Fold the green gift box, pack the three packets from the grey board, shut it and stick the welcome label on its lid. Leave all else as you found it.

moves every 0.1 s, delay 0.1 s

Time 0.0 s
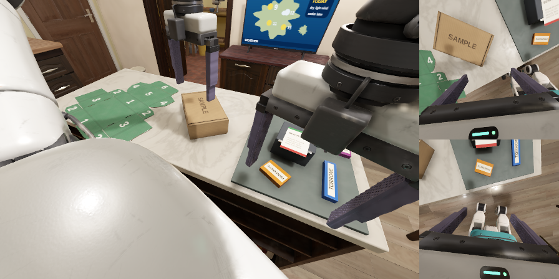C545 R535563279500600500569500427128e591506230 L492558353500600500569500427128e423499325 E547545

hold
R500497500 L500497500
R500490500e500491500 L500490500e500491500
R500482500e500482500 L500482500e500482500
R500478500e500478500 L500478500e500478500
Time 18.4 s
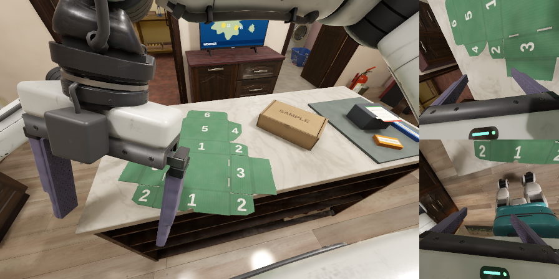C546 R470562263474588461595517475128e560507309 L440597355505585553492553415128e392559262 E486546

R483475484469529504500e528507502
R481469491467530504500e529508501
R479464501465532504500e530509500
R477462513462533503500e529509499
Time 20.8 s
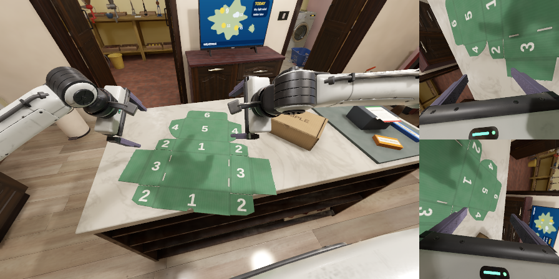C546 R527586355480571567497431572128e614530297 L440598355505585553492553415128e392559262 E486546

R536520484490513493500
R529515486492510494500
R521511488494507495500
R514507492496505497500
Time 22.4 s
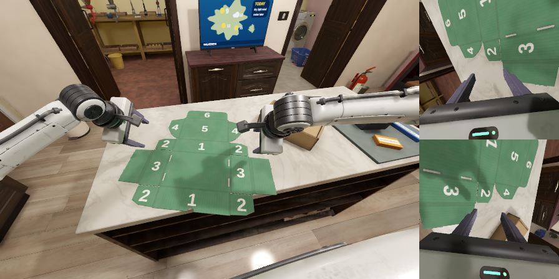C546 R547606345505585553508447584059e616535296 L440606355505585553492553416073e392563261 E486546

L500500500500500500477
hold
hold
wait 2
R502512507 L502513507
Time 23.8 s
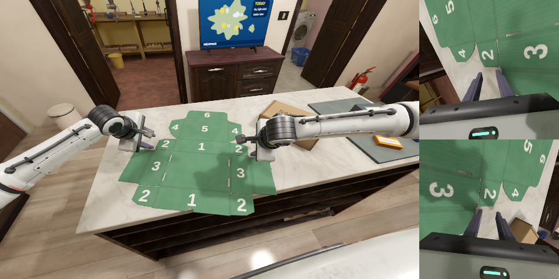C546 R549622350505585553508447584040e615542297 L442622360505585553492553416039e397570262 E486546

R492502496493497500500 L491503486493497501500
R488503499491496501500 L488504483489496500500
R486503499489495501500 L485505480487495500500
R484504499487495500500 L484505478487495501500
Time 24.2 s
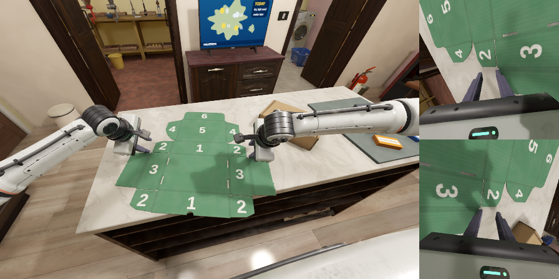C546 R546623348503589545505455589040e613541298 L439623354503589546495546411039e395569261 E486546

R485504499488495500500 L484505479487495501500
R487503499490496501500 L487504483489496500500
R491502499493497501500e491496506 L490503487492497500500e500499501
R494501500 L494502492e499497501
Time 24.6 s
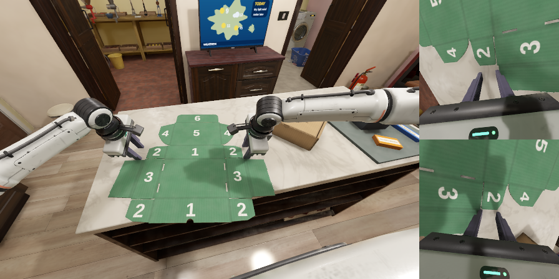C546 R540624347499596529498471596040e608540302 L433624346500595530501530405039e394567261 E486546

L497501497498499501500
R500500500500500500500
hold
hold
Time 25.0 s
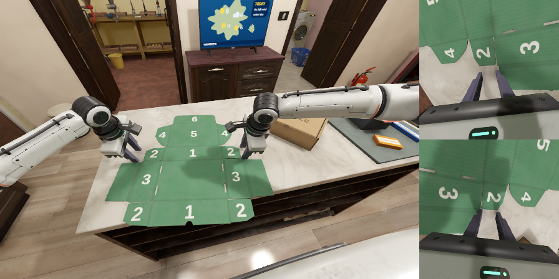C546 R538625347499597526497474597040e607539303 L431624344499597526503526403039e394566262 E486546

hold
hold
R498489500499500501540 L504492502499501497500
R496480499499500502540 L508485502498501494500
R494480497499500502540 L510484502498501494500
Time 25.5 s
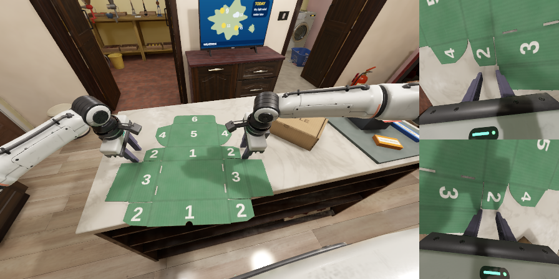C546 R538623347498597525497475597040e607538303 L432623344501597525503525403039e394565262 E486546

R493487493499500501540 L512489500498501494500
R489493486499499501521 L521493496497501491500
R483496478499499502500 L532496491496501488500
R476499467498499503500 L543499486495502486500
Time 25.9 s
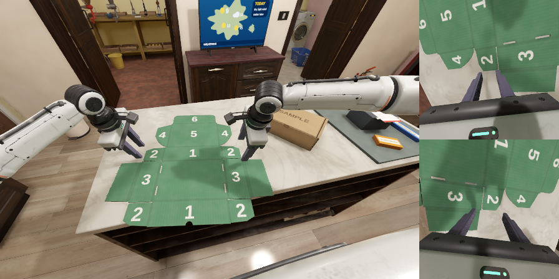C546 R535617344496597524497476597080e607536303 L438618343512597521504521402039e395564263 E486546

R470501458497499504500 L549500484494502484500
R468502455497499504500e485499509 L550502484494502483500
R467502454497499504500e481499511 L550501484494502483500
R467502454497499504500e479502512 L549501483494502484500
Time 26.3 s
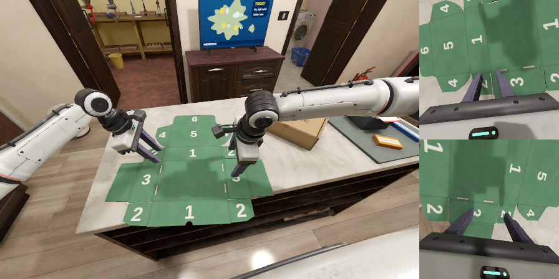C546 R523616327491597521497479598090e602536306 L458618337534593513505512401039e399570264 E486546

R467502454497499504500e476504513 L547501485494502484500
R467502455497499505500e470504512 L536503488495501487500
R467502455497499505500 L524504492497501492500e506508499
R468502456497499504500 L513504495499501496500
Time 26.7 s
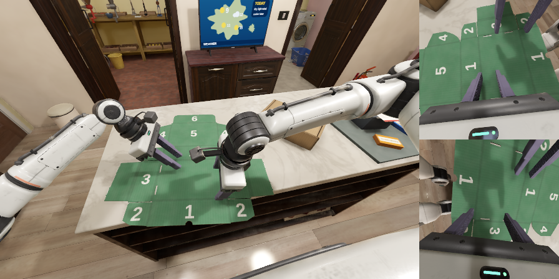C546 R508616307484597517497482598090e591536311 L477617331554584504504502400039e403576264 E486546

R471503460497499504500 L505503499
R481505472499499503500 L501507500
R490507486502499502500 L500509500
R496512495507500501500 L500513499
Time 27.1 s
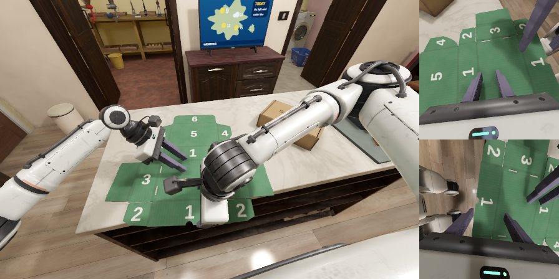C546 R497618291479597514496484599090e576540316 L481620329557582503503501400039e405578264 E486546

R498516499511500501500 L500514500
R498515501512500501500 L500509501
R499513503510500500500 L500508500
R500507507506500500500
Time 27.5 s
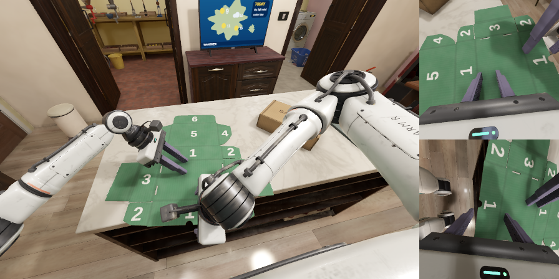C546 R495624290478593528497471596090e568545317 L481624330558582502503501400040e405579264 E486546

R500501510
R500494509
R499489505
R499487503499499501500
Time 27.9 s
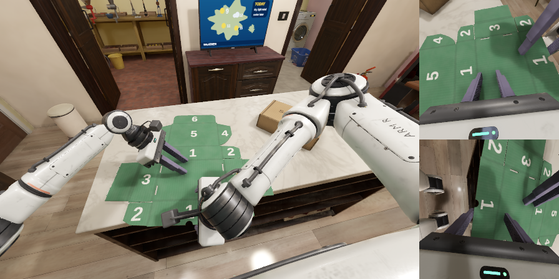C546 R495625293478592533497466594090e567545317 L481624330558582502503501400040e405579264 E486546

R499486505499499502500
R499486508496499503500
R498486511492499504500
R497486515491499504500
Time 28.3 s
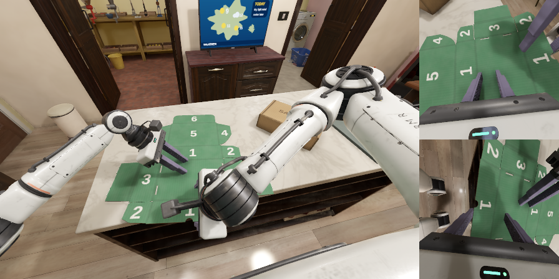C546 R495620294476593529496469595091e572541317 L481624330558581503504501400039e405579264 E486546

R496486518491500505500 L499508499499500501500
R496487523491500506500
R496488529492500506500 L500508498
R497491530495501505500
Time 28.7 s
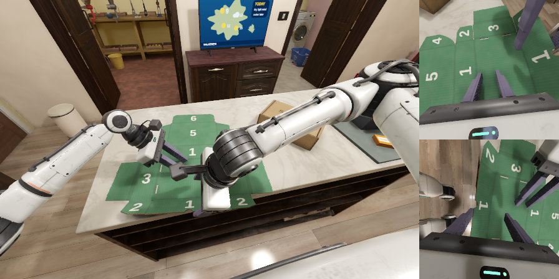C546 R494614299470594514495484599092e585539314 L481624330558581503504501400038e405579264 E486546

R498496528497501503500
R499500526498501501500
R499502525498501500500
R499505523497501500500e501499500
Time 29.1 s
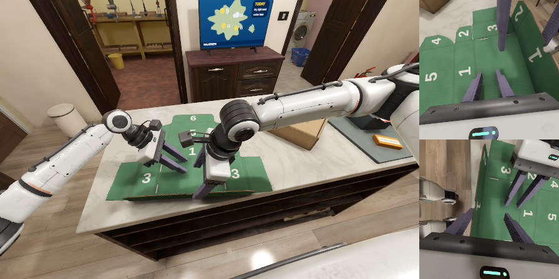C546 R493612309465594506495492600091e591539312 L481624330558581503504501400038e405579264 E486546

R499507520497501500500e499502501
R500510519498501500500e499505501
R500512517499500500500
R500514515499500499500
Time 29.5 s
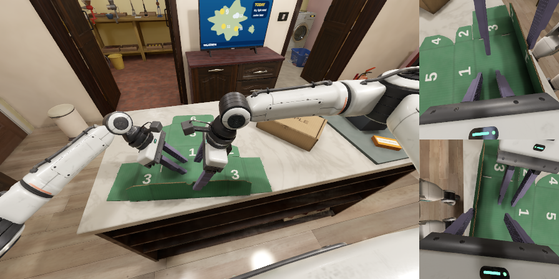C546 R493615317465594501496498600091e591541312 L481625330558582503504501400038e405580264 E486546

R500514512499500499500
R500511507499500500500
hold
hold
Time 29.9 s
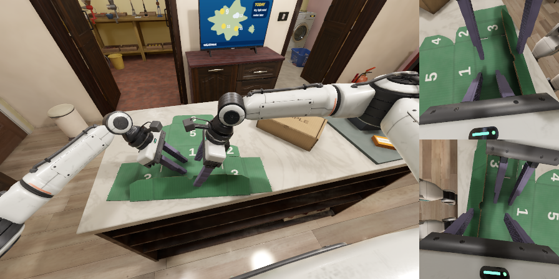C546 R493618321465594497495501600091e590543312 L481625330558582503504501400038e405580264 E486546

R501504502 L500507497499500500521
R501499498503501500500 L494505496497497499500
R501495493505501500500 L485502495494494497500
R501494488 L475497494492490495500
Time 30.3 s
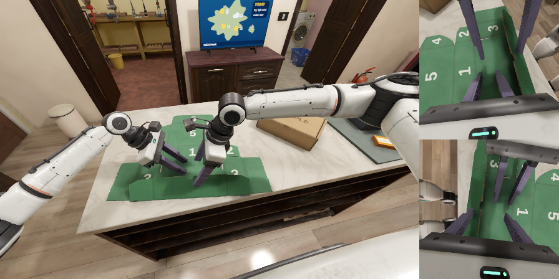C546 R493618320465594498496501600090e590543312 L480625330559581503506499400039e404580263 E486546

R501495485504500499500 L469493495491488493500
R501499478506500498500 L469488497490487492500
R502504471507500496460 L471485499490487491500
R503506468507500495460e484494505 L473483500491487491500
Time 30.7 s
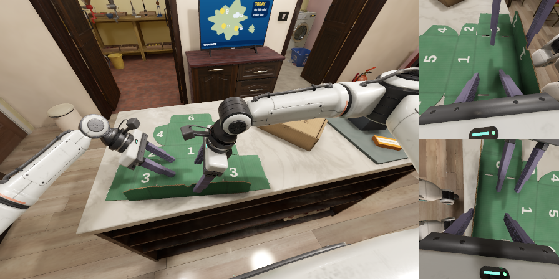C546 R493616313466594505496494600090e591541312 L469621328566575503521486403059e398580256 E486546

R502506469506500496460 L473483502491488492500e486497490
R502506474505500497500 L474481504491488492500
R501504481503500498500 L474479505491488491500
R501504490501501498460 L475482504490488491500
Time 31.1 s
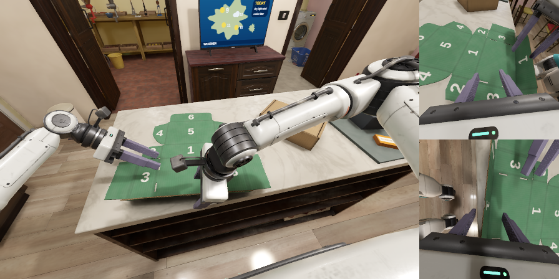C546 R494617300472595515496484599067e583538314 L457612329575566507536469412059e392578251 E486546

R500501497500500499460 L474481505490487492500
R500500500500500500471 L474481505491487492500
L473481504491488491500
L473483504491488491500
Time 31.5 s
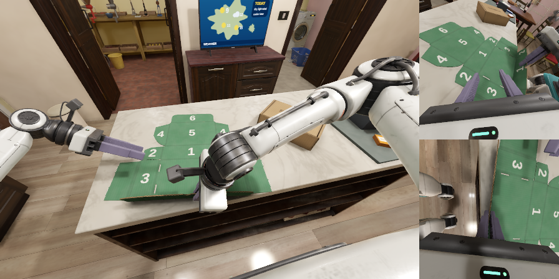C546 R494617298473595517496482598003e581538315 L446604331581557513547452426059e388576247 E486546

L473483505491487492500
L473486505491487492500
R500504500499499500500 L471490505491488491500
R498504502499494499500 L469495504491488491500
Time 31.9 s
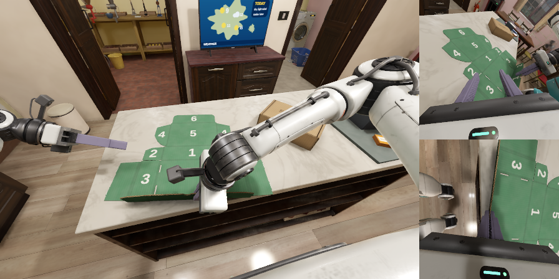C546 R494617298473595517496482598003e581538315 L434597333584549522552436443059e385574244 E486546

R495504504499488499500 L469499503491488492500
R494504505499485500500 L474500503492490493500
R495504505499486500500 L482501503494493495500
R496504504499491500500 L491501502497496498500
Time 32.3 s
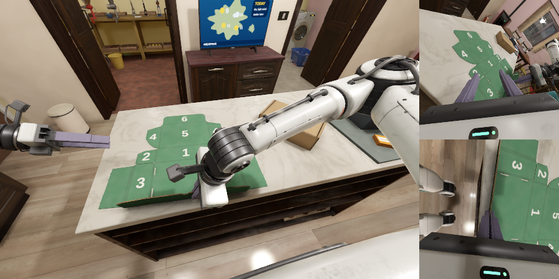C546 R493617299471595513483482597003e582537314 L421595334586542530551423461059e383574241 E486546

hold
hold
hold
R502498500499498504500
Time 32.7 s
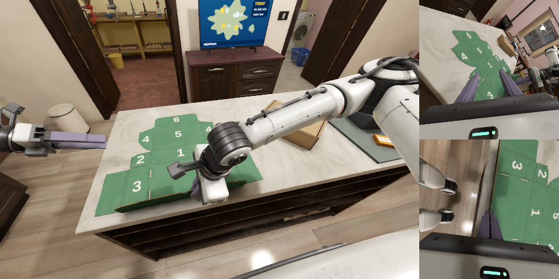C546 R492617300470595510477482596003e582537314 L419595334585541532551421465059e383574241 E486546

R504491501497498508500
R506482502496499514500
R508477501496499516500
R508480501496499514500
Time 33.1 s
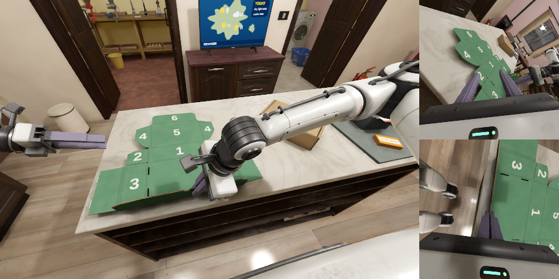C546 R493613301460591507477483596003e593538311 L419595334585541532551421465059e383574241 E486546

R505486502497500510500 L501501500500501500500
R502493501499500506500 L510503503500504500500e504497510
L520506506500508500500
L530509508500513500500
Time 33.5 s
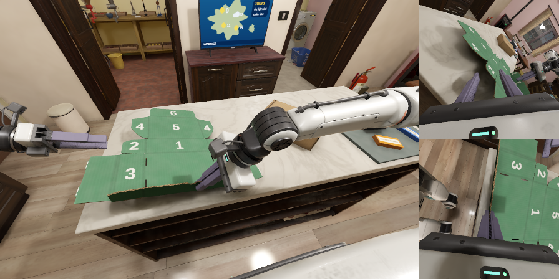C546 R496606301447584503479483596003e607540304 L420596335586541530550421464059e384573242 E486546

L537512510500516500500
L540512511500517500500
L540512510500516501500
L539511509500510501500
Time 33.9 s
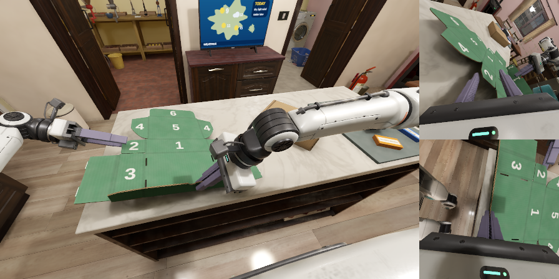C546 R496607301447584504479482596003e607540303 L435600339591540510540421453059e395572259 E486546

L538511509500504501500
L530511508
L522507506501500500500
L512502503508502502500
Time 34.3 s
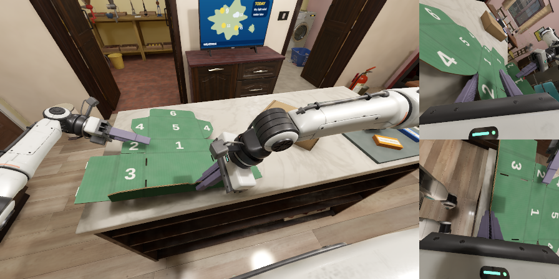C546 R496607301447584504479482596003e606540303 L451605342591541501536422450059e405572268 E486546

L504499500514505504500
L500497498517505505500e487504489
L501497498518505505500
L501497498518506505500
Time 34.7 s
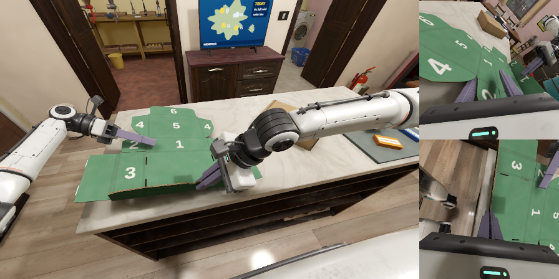C546 R496606301446584504479482596003e607540303 L454605343589545504537434435060e403574265 E486546

L501497498517506505500
L502496498517506505500
L502496498517506505500
L502496497517506506500
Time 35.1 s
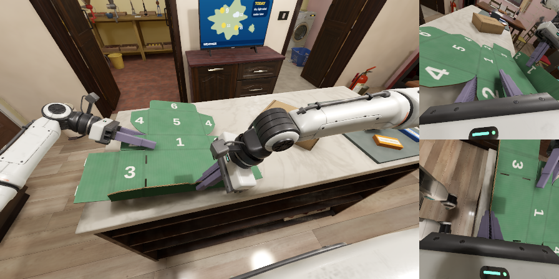C546 R496606301446584503479483596003e607540303 L455604342586551509534456417060e399576261 E486546

R499500501500500500500 L502496497517506507500e489499490
R498501501500500499500 L501500496517507506500
R497503501501500498500 L500504495517507505500
R497504501502500497500 L499507494518506505500
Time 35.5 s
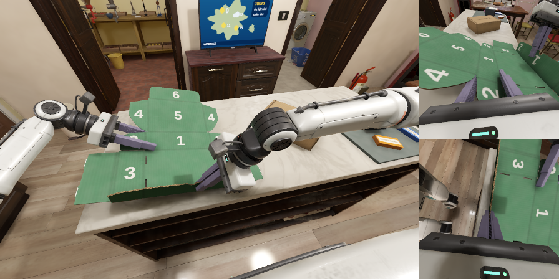C546 R496607301448585502478484596003e606540304 L455602341582555516530482406060e395576256 E486546

R496504501502500497500 L499508493519506504500
R496505502502500497500 L499509493519505504500
R496505502502501497500 L499510492518504504500
R496507502503501496500 L500512489517504504500
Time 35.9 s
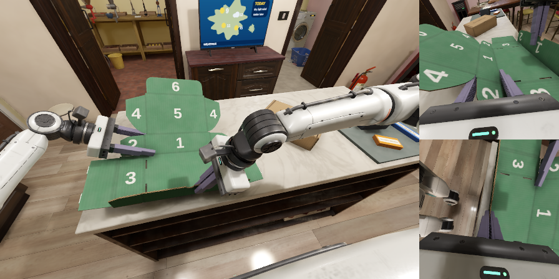C546 R495610300453588503477484596003e600539307 L454605339580554526524511403061e392581248 E486546

R495509503504501494500 L500516484516503502500
R493515504505501491500 L502525475512502496500
R491518504505501489500 L504532468507502490460
R493512504504501493500 L504524478500502491460
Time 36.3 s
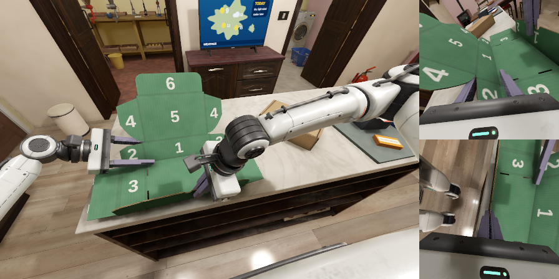C546 R494615299465593505474485595003e590539312 L453611333581547536522533408061e389588234 E486546

L503509494494501496460
L503502505489501498460
L502500508485501496475
L501500508484501496500
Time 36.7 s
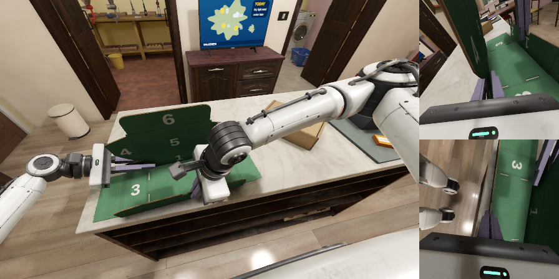C546 R492617300470595508474484595003e583539314 L454616329585541533524526407004e391591232 E486546

L501499508485501496500
L501499507488500497500
L502499505491500498500
L501499503
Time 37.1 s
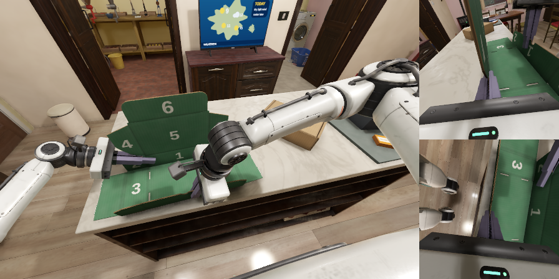C546 R492617300470595509475483595003e583538314 L454615332588542524525505403003e393589241 E486546

hold
hold
hold
R500500500500500500500
hold
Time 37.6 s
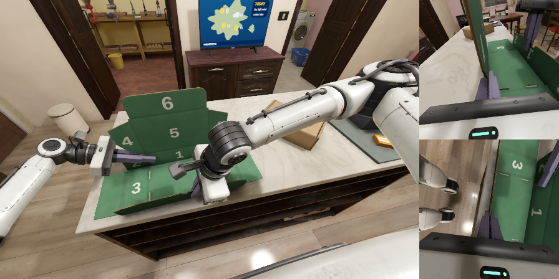C546 R492617300470595509475483595003e583538314 L454615333588542523525501403003e394588242 E486546

L501501500
hold
R500500500500500500500
hold
hold
hold
R500500500500500500539
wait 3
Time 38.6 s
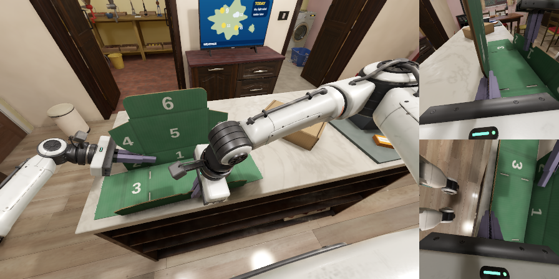C546 R492617300470595509475484596003e583538314 L455615333588542523525501403003e394588242 E486546

hold
hold
hold
hold
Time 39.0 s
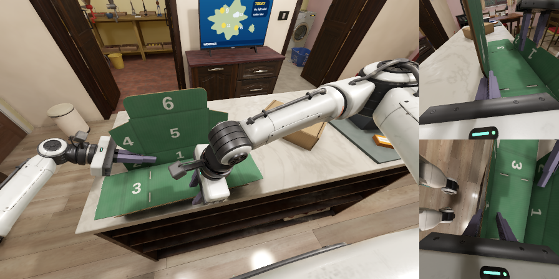C546 R492617300470595509475483595042e583538314 L455615333588542522524500403003e394588242 E486546

R505501502
R524503509501499500500
R543504516
R551504520500500500500
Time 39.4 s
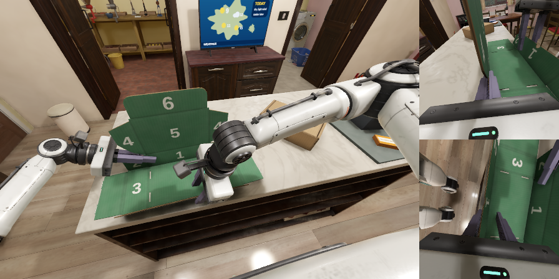C546 R497617301470595509475483595042e589539312 L455615333588542522525500403003e394588242 E486546

R551503522500501499500
R549502521
R544501519500501500500e539498468
R529501515500502499500
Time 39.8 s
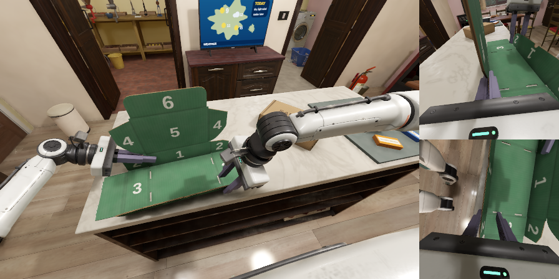C546 R518619310470595510475483595042e612540300 L455615333588542523525500403003e394588242 E486546

R514500512500502498500
R504500513500504497500
R498500517499507496500
R489500522499511495500
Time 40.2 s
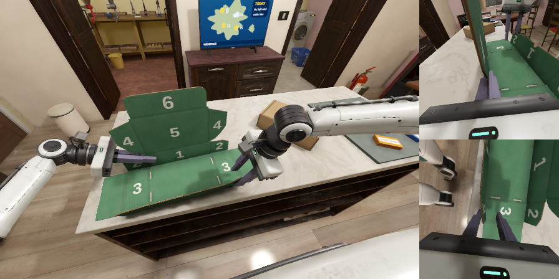C546 R526619316472596510479483596042e617539295 L455615333588542523526500403003e394588242 E486546

R480500526500515494500
R471498520500516494500
R465496509500516495500e450492528
R463496494499516498500e457492521
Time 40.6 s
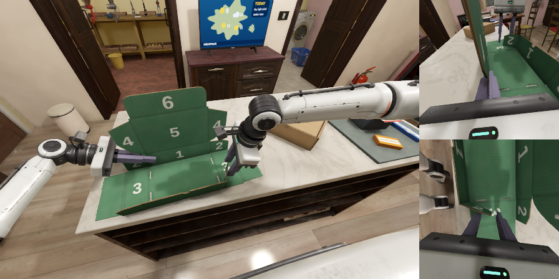C546 R519619325483598513497486599042e603537306 L455615333588542524526501403003e394588242 E486546

R466498481499515501500
R474501469498515502500
R481503465498514503500
R490504477499509502500
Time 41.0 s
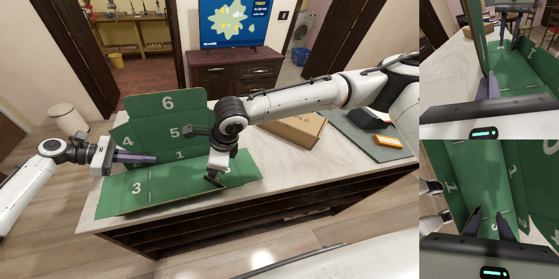C546 R505617318488598514519488597042e586535313 L455615333588542522524500403003e394588242 E486546

R497502492 L500500501
hold
hold
hold
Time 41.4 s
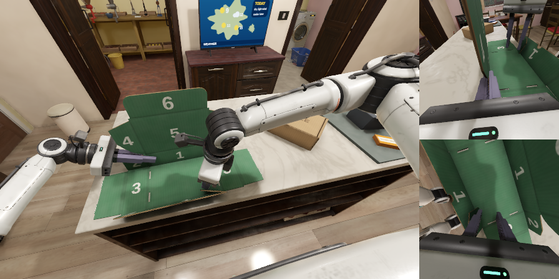C546 R502618313487598515527489596042e583536314 L455615333588542522524500403003e394588243 E486546

R500498500
R500483501500499500500
R500467503
R501460504500498500500
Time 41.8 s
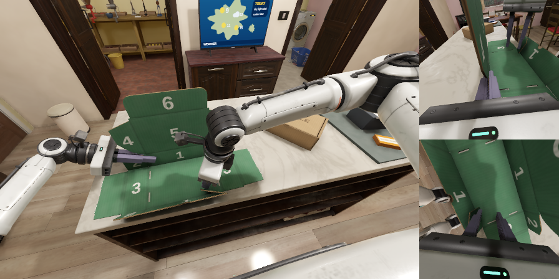C546 R502615313487598515527489596042e584535314 L455615333588542522524500403003e394588243 E486546

R502462506
R510470514497501503500e521487491
R519480522494503506500
R529491528492504509500
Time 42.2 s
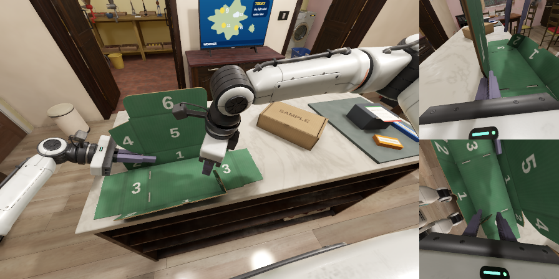C546 R504600316485598513526491596042e589528311 L455615333588542522524500403003e394588243 E486546

R535499531491505510500
R537502533492505510500
R537503533492505510500
R535504532492505510500
